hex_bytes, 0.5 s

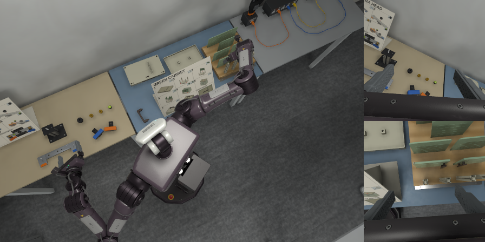R 347 1343 801, -14 95 28, 89 0 45, 110. L -532 1161 175, -44 42 80, 75 -33 58, 110. Base. Camera 2406, 2 96 27, 100 -2 0

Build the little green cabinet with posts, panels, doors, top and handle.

83280A94F7F79387FD5D18017F9803800800800000800800800
